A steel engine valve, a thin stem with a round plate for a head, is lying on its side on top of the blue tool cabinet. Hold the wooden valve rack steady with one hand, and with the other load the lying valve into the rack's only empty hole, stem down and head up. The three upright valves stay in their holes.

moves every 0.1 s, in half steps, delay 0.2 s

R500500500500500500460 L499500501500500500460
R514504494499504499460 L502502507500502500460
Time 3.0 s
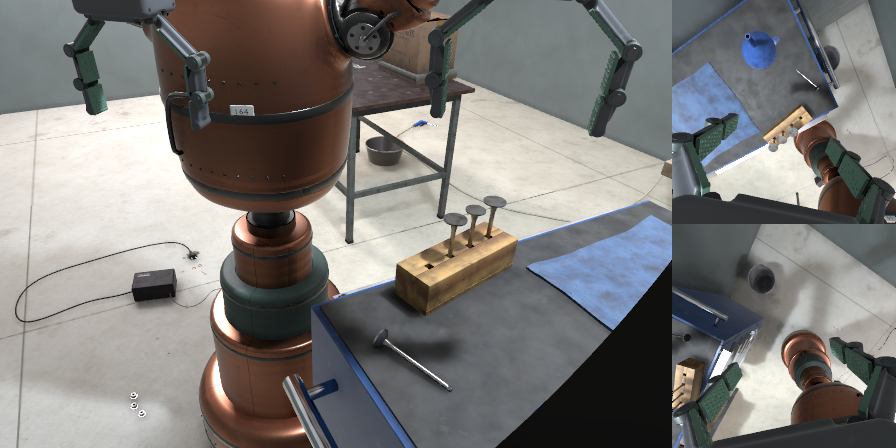C532 R443555398500600500405500533138e372504446 L545545370500600500405500533138e576486453

R535510484497510497460 L502510516500502500460
R559514473494520494460 L505516524500506500460
R571518466493532490460 L506522531500510500500
R576520464491538486460 L505522532500512500500
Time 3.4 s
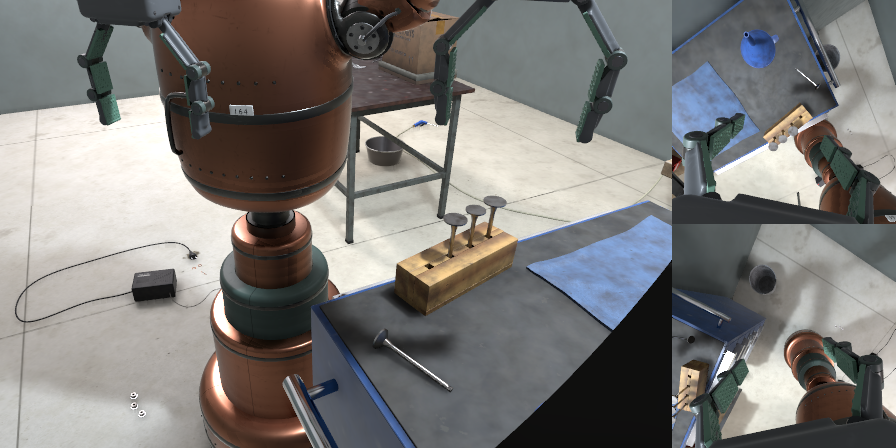C532 R448556396501600499407502538113e376505444 L545546372500600500406500534115e579488455

R573522465490542485460 L505522532500512500500
R570522465491542483460 L503520531500512500500
R569522466491544483460 L505520530500514500500
R567522468493542482460 L505522530501514501500
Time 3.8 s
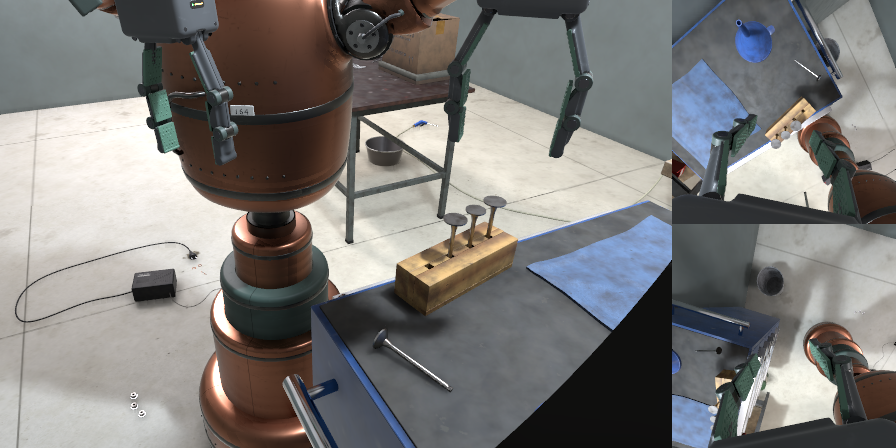C532 R461560389509599492420511559077e384507442 L546550378500600499409500541092e586495457

R566522469493542482460 L505522527503512500500
R560524469494542480500 L503520525501512499500
R560524469494542480500 L502520524501512499500
R557524469495542479500 L502520524500514500500
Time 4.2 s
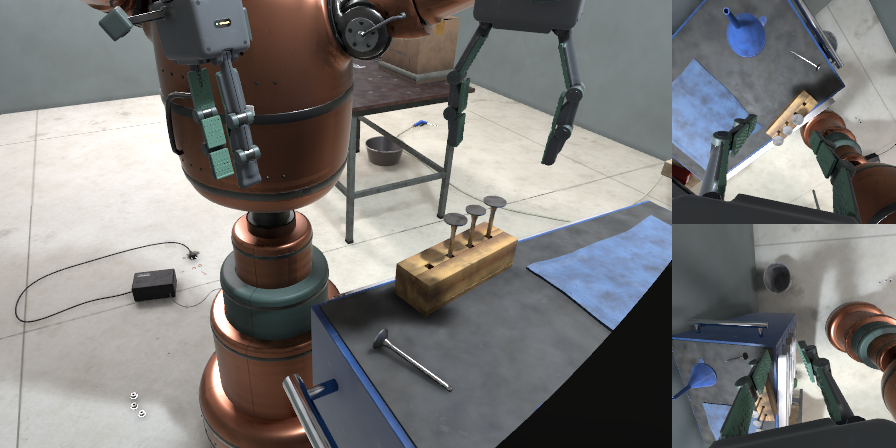C532 R473564383516598485440522577041e390511440 L547554382500600500412500548092e592504458

R557522472495540479500 L503520523500514500500
R553524473497540477500 L503518523500514500500
R550524474498540476500 L502518521500512500500
R546524475499540475500 L502518521500512500500
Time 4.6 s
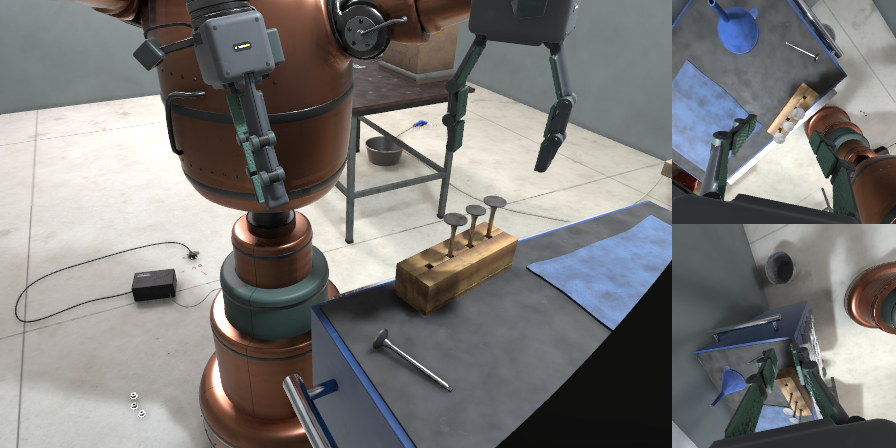C532 R484569377524595478465529589028e395514439 L548558386500600499417500556092e596513459

R546524475501540476500 L502520518500512500500
R545524476501538476500 L502520518503512500500
R543526478501538476500 L503518517503512500500
R539526479501538473500 L502518516501512499500
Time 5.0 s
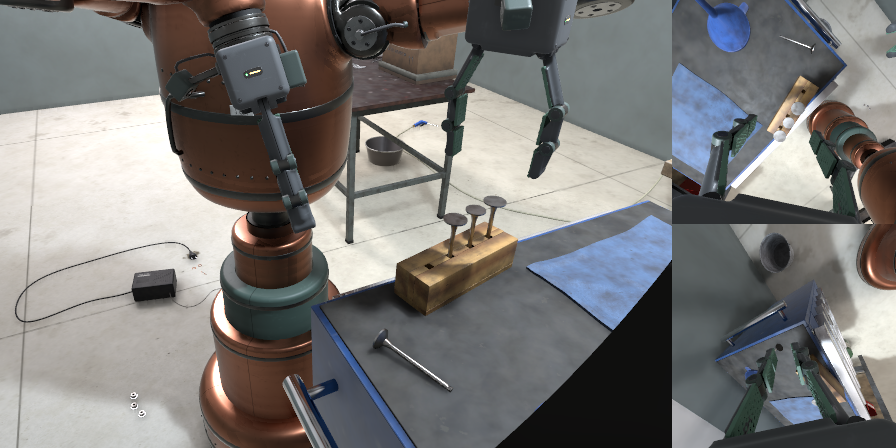C532 R492573373531591472493532595028e398518438 L548561390500600499421500562092e599521459

R536526479502538472500 L500518514500514500500
R536526479505536472500 L500518514500514500500
R535526481505536472500 L502518513500514500500e506520506
R532526481505536472500 L502516510500512500500e504510507
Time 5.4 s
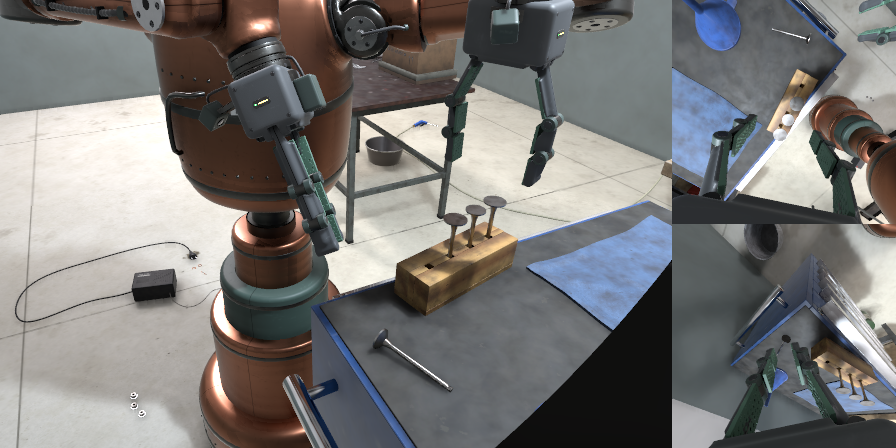C532 R499578369538585465521529593028e400523437 L549565392500600500427500568092e601527460

R529526484505536472500 L500518508500512500500e504504510
R525526485506534470500 L499516510500512500500e504504510
R524528487508532469500 L500516508500514500500e504510507
R520528485508532469500 L500514506500512500500
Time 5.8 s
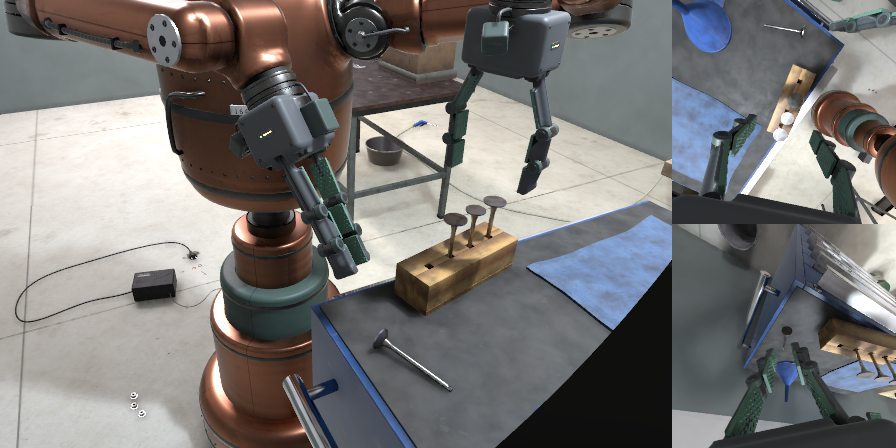C532 R505583365544580459545520587028e401527437 L549568394500600500432500574092e602528461

R518526487508530472500 L499514504500512500500
R517528488508526474500 L499516504500510500500
R518532487507520479500 L500518506500508500500
R514528488503514486500 L500516503500506500500
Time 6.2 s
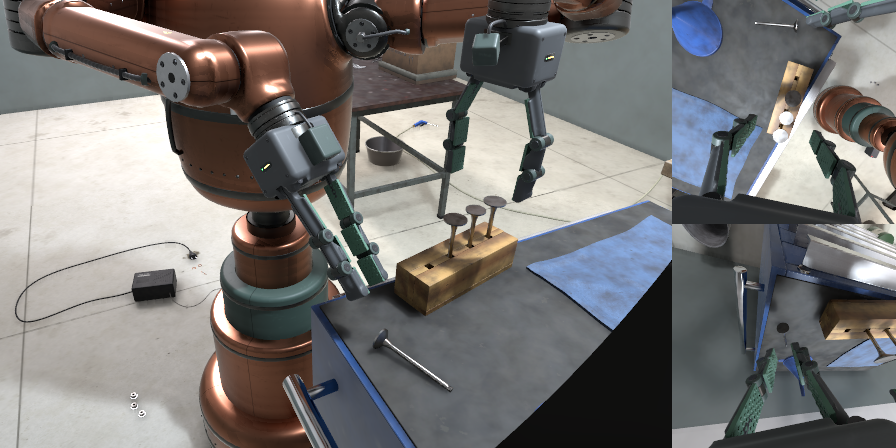C532 R509588363550573454563505577028e400532436 L549571395500600500438500579092e602531462

R508518494501506493500
hold
hold
hold
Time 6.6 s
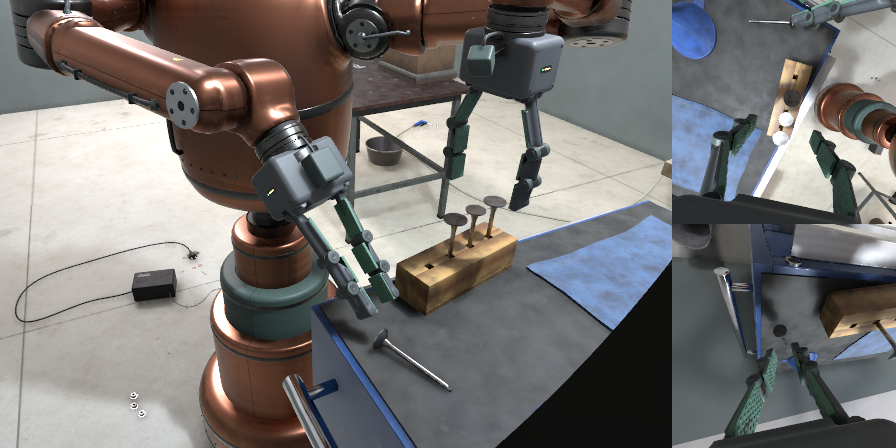C532 R511592361552571452568500573028e401535436 L549573395500600500440500580092e603532462

hold
hold
R506508494 L500520503
R511518488500502500500 L499540504
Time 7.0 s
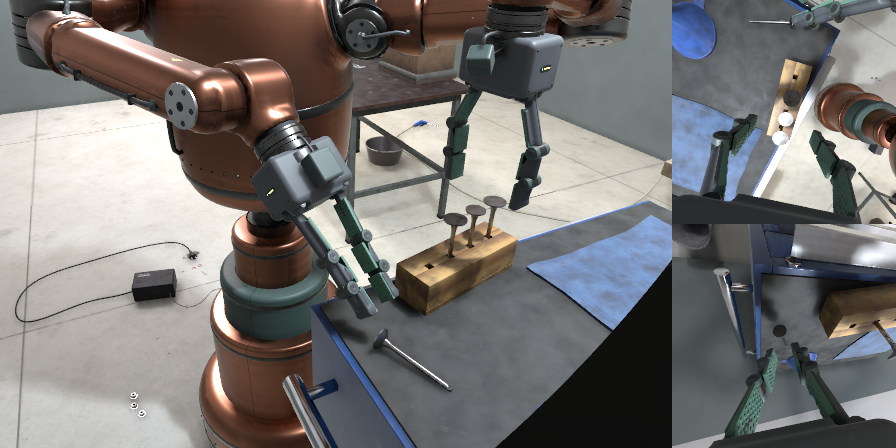C532 R511592361552571452568500574028e401535436 L549573395500600500440500580092e603532462

R521532481 L500566506
R526536478 L500574503
R526538475 L502580504
R525536477497502500500 L499578501
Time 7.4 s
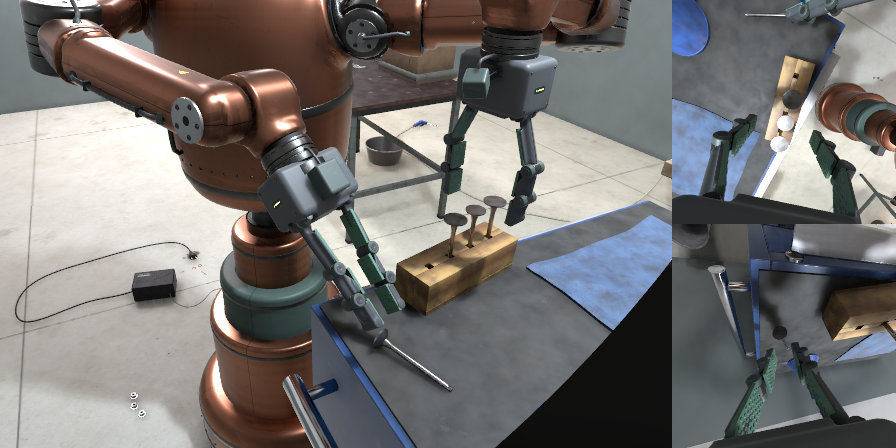C532 R514597358552571452568500573028e407540437 L550583395500600500440500580092e604537464

R524534478 L499572501
R522528483 L499562501
R512516487 L499540501
R506506494500500500472 L499520501500500500460
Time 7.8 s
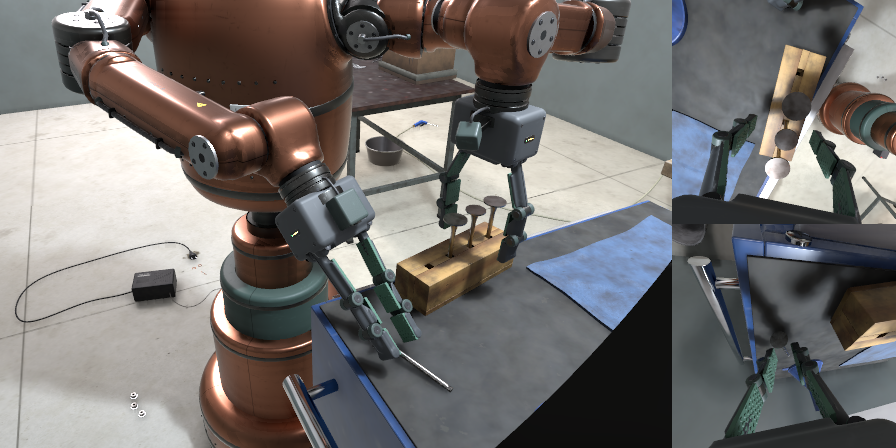C532 R518603354551571451569500573028e415545438 L550596396500600500440500580092e604541465

L499506501500500500460
R500500500 L499502501500500500460
L500500500499500501460
R500502500 L500500500500500500460
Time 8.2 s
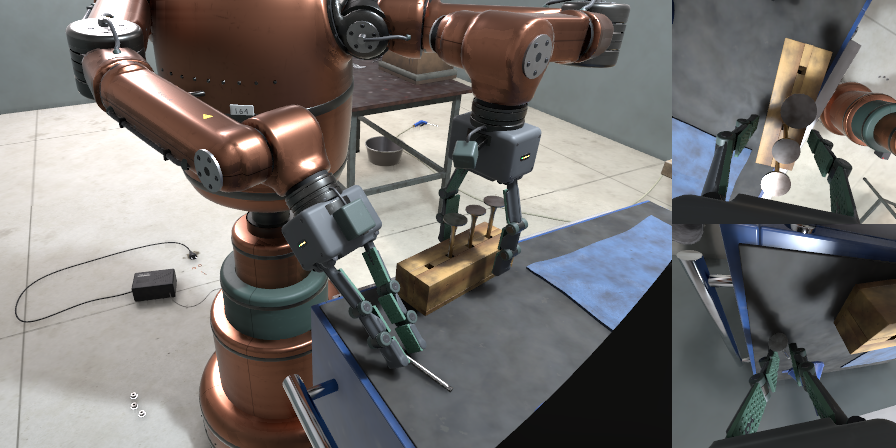C532 R519604353551571452569500573013e417547439 L550599396500600500440500580078e605542466

L500498500500500500460
L499498501500500500460
L499498501500500500490
L499498501500500500490
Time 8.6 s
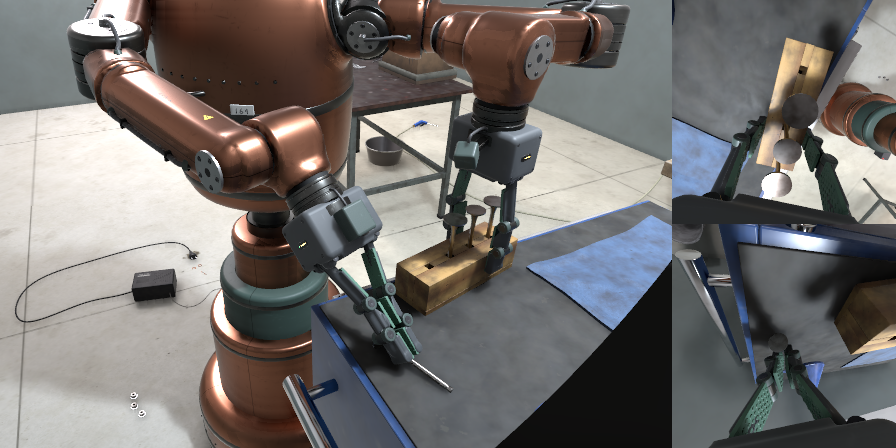C532 R519604353551571451569500573005e417547439 L550599396500600500440500580060e605542466

L499498501500500500490
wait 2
R499474501501502499500
R497448503506506494500
R499430504514514488500
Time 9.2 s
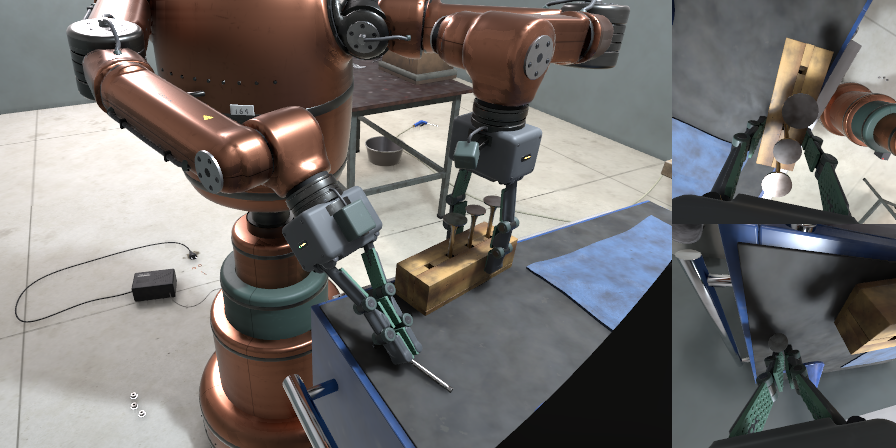C532 R519604353551571451569500572005e417546439 L550599396500600500440500580059e605542466

R497436506524520484500
R499448507528526480500
R499452507529528478500
R499456510529528478500
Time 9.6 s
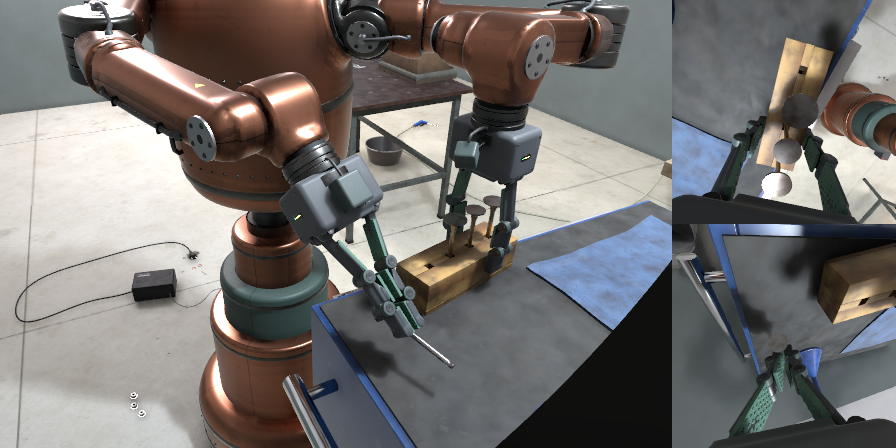C532 R519592354552572454576485564005e416540438 L550599396500600500440500580059e605542466

R499458510531528480500
R500460511531528480500
R500464514531528480500
R500466514532528481500
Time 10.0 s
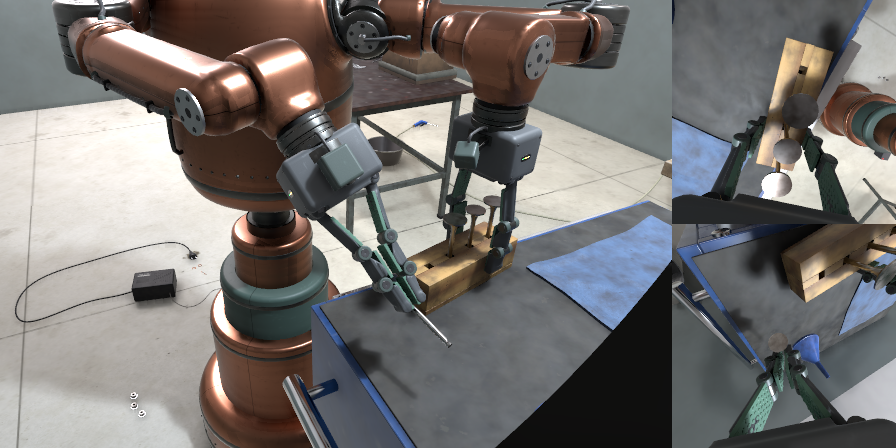C532 R519585356554573458582465544005e416537438 L550599396500600500440500580059e605542466

R499470516531528482500
R500470517531528482500
R502472518531528482500
R502474521532528484500
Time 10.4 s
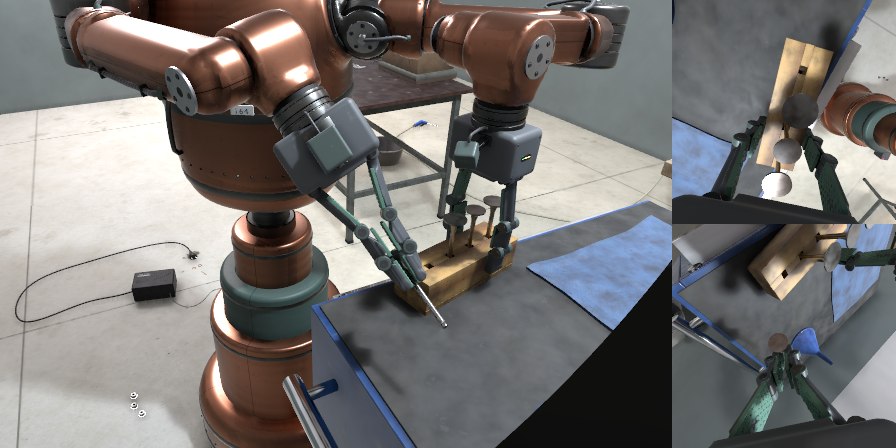C532 R519579358556574463583448521005e415535438 L550599396500600500440500580059e605542466

R502478521532528484500
R502480521532530484500
R502482521532530484500
R500482523534528485500
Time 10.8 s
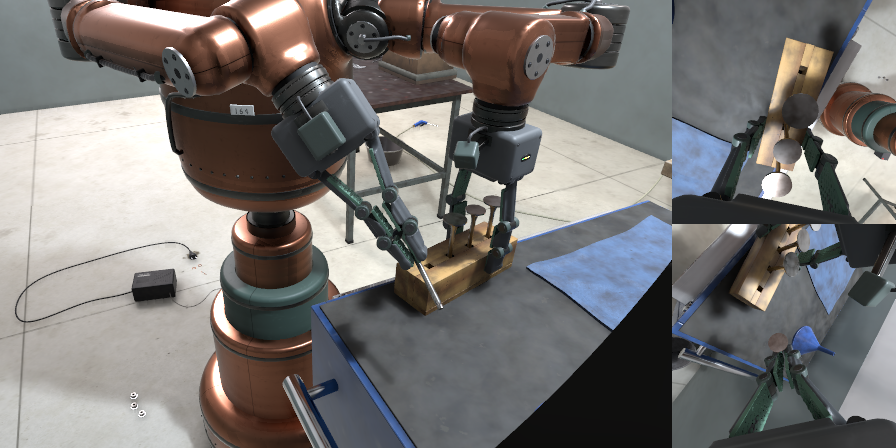C532 R520575362557575468578438495005e415533438 L550599396500600500440500580059e605542466

R502484524532528487500
R502486524532528487500
R505488524532530487500
R505490524534530488500
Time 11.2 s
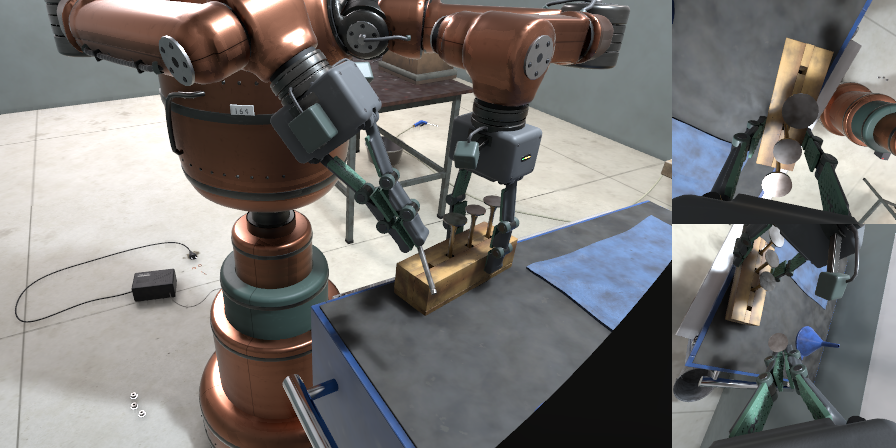C532 R520573366559576472569435468005e414531438 L550599396500600500440500580059e605542466

R505492524534530488500
R505494524532530489500
R503496525532530489500
R503498525534528491500
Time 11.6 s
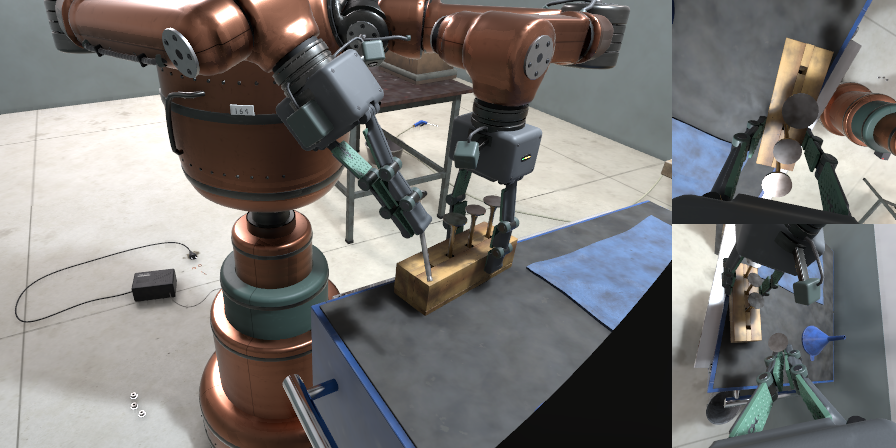C532 R522571370560577477556440443005e413530438 L550599396500600500440500580059e605542466

R503498523534528491500
R506500523535530489500
R506500523534530491500
R506502523534530491500
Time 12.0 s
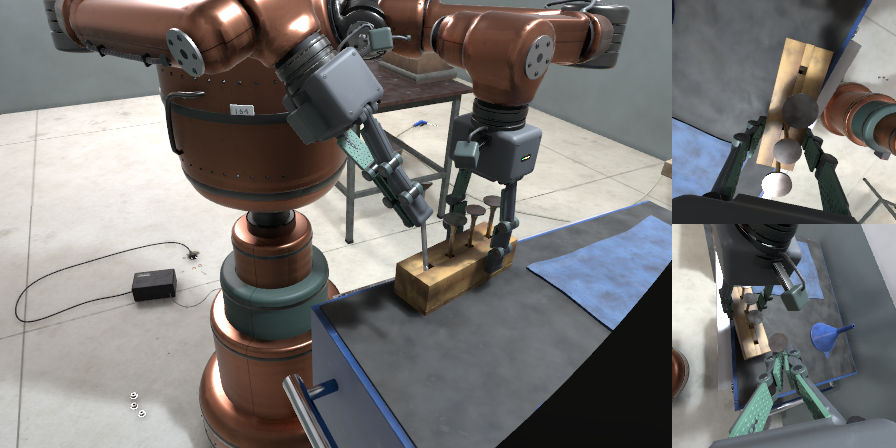C532 R523571374561578482540451423005e413530438 L550599396500600500440500580059e605542466

R505504521532530492500
R506506520534530494500
R506506520534530494500
R507508518535530495500
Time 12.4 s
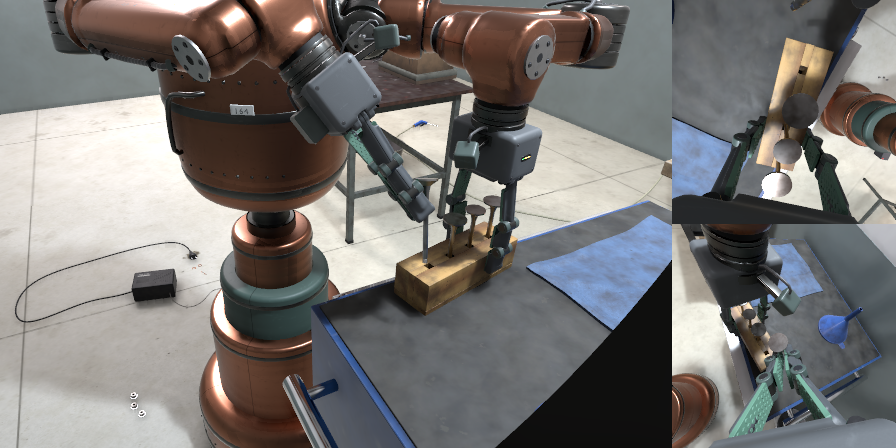C532 R524572378562578487521467408005e413531438 L550599396500600500440500580059e605542466

R507510518534530494500
R507510515532528495500
R506510514530526495500
R509518511524520498500
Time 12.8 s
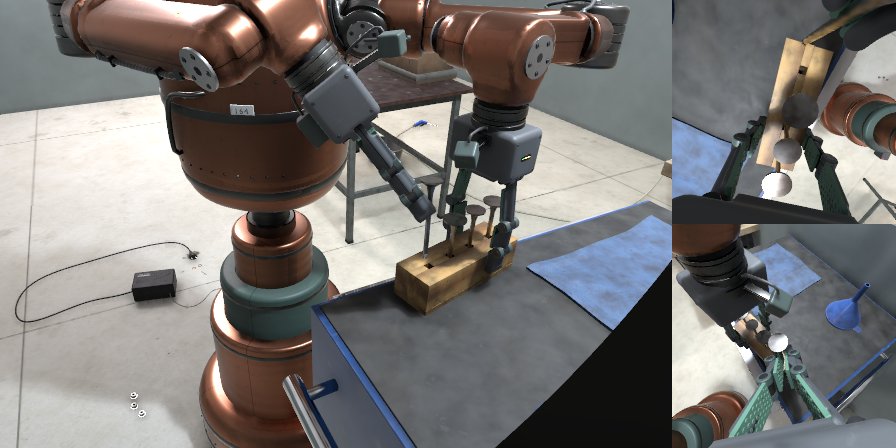C532 R525574381562578492502488401005e414532438 L550599396500600500440500580059e605542466

R512526511516514498500
R510522507508508500500
hold
hold
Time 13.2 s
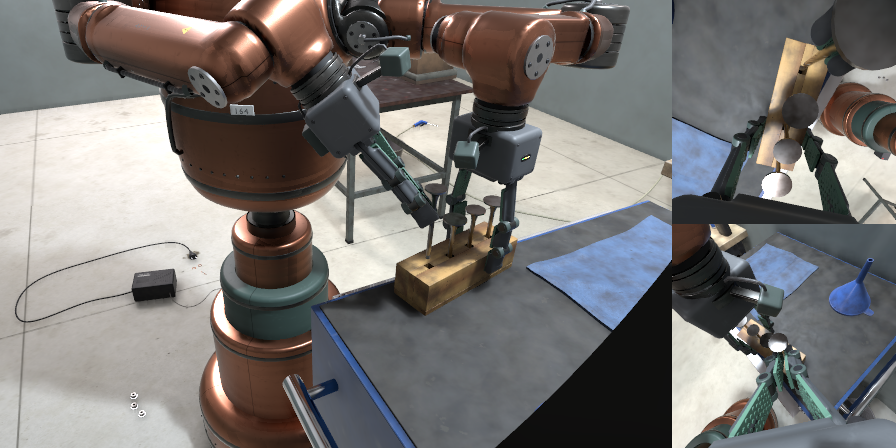C532 R527578382563578495492499400005e416534438 L550599396500600500440500580059e605542466

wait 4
R496498502
hold
hold
R499498501
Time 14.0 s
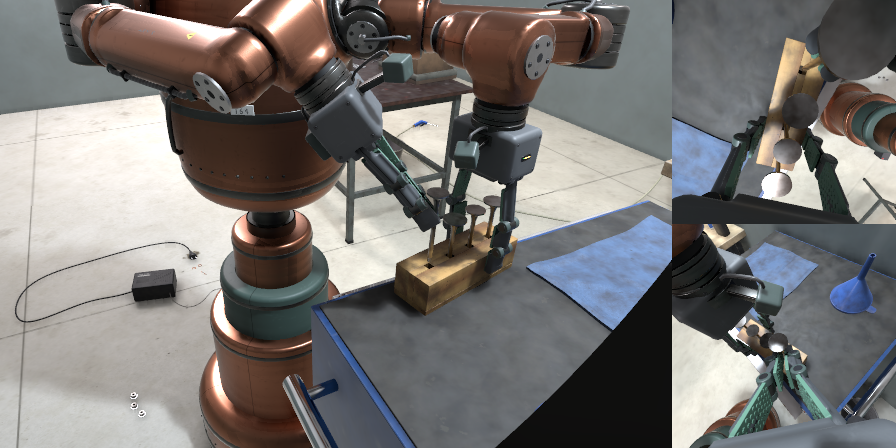C532 R527578382562578495492500400005e416534438 L550599396500600500440500580059e605542466

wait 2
R501500501
R501502501
R503506503
R500508503
